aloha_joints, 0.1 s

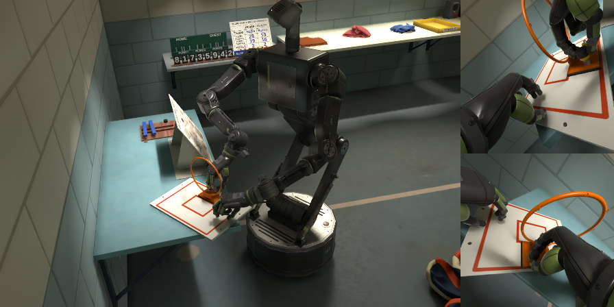R joints 68 7 -95 80 29 -83 106, 539 20 767, 8 6 -100, 92 -38 5, 18, tips 13 31 124, 24 64 126, 6 63 125, -10 40 66, -21 39 59. L joints 39 21 -31 54 88 -45 -67, 631 138 739, 26 -32 -91, -57 71 -41, 30, tips 15 -25 124, 24 -69 125, 6 -70 125, -10 -40 66, -22 -39 59. Torso joints 381. Base. Camera 1428 1037 1724, -59 -62 -51, -70 71 -6
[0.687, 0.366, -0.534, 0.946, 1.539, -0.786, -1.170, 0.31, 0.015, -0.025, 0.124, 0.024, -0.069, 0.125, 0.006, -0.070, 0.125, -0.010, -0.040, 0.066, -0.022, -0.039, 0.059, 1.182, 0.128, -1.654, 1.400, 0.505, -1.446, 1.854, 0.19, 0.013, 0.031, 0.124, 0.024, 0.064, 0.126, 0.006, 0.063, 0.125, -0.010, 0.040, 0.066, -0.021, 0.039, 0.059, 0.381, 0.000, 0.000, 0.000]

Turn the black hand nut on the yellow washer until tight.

[0.681, 0.358, -0.530, 0.927, 1.547, -0.785, -1.196, 0.44, 0.015, -0.012, 0.126, 0.024, -0.069, 0.125, 0.006, -0.070, 0.125, -0.010, -0.040, 0.066, -0.021, -0.039, 0.060, 1.137, -0.048, -1.545, 1.145, 0.542, -1.696, 2.130, 0.01, 0.017, 0.049, 0.118, 0.022, 0.055, 0.123, 0.006, 0.056, 0.122, -0.010, 0.040, 0.063, -0.020, 0.039, 0.056, 0.380, 0.000, 0.000, 0.000]
